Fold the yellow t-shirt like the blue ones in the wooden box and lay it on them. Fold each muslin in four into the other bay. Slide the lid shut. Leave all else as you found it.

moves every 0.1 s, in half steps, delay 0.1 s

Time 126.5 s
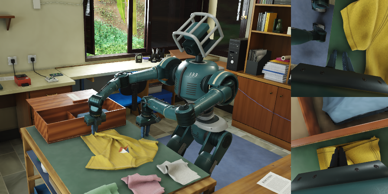C519 R437686620490597523582495557003e470622676 L508690624494599508418500443019e553629557

hold
R476496481
R474496480
R473496478
R473496478
R473496478
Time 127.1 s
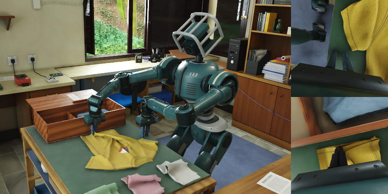C519 R437686620490597523582494557003e470622675 L508690624494599508418500443019e553629557

R473496478 L500524500
R477496479
L509526505
hold
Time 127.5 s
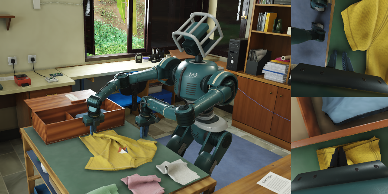C519 R435687619490597523582495557003e470622674 L506689624493599508418498443018e553629557

hold
R479496483 L509526505502500496503
R476496481
R475496478
R475496478
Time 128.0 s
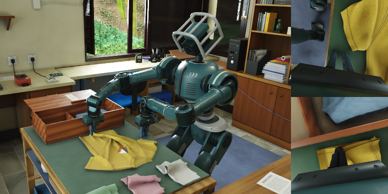C519 R435687619490597523582495557003e471622673 L506689623493599508418498442019e553629557

R475496478
R473496478
hold
hold
